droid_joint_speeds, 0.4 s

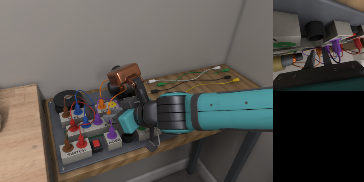R joints -37 -12 136 117 6 -121, 522 375 46, 62 59 -51, -69 72 0, 23. Camera 52 408 461, 80 -18 -57, -18 -98 5

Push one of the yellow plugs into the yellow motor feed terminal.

[0.00, -0.09, 0.01, -0.99, -0.03, 0.99, 0.79]
